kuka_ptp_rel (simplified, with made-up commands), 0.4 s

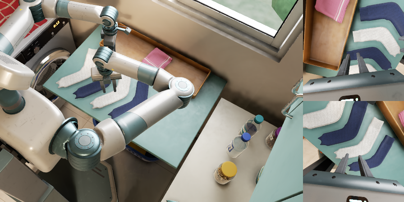R joints 78 23 -88 126 -101 96 -117, 440 -47 953, 1 -2 -100, 63 -78 2, 39. L joints 81 22 -85 93 83 -92 7, 617 59 962, -2 -1 -100, -90 -44 2, 26. Torso joints 762. Base. Camera -98 -544 2205, 42 21 -88, 53 -85 5

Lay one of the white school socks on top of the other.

R: PTP_REL {A1 -3.30, A2 -6.14, A3 -5.11, A4 2.81, A5 -5.22, A6 -0.47, A7 -4.10}
L: PTP_REL {A1 -1.81, A2 -5.91, A3 -0.86, A4 -6.71, A5 -1.82, A6 1.60, A7 -1.23}
